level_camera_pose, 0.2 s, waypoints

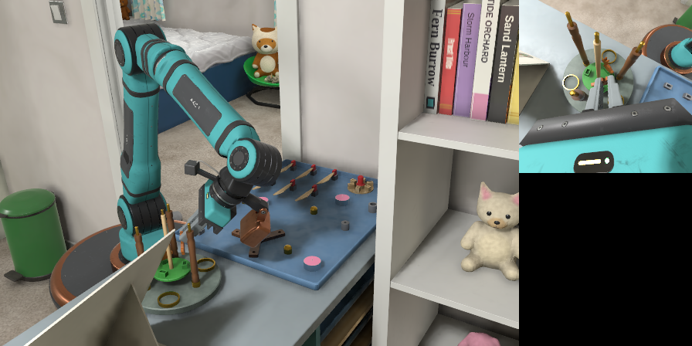R -185 594 1007, -68 73 10, -7 -20 98, 10. Camera 1494, -2 42 91, 100 6 0
R454648502432573510493480598010

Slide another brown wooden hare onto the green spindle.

R454651501432573508491481598007
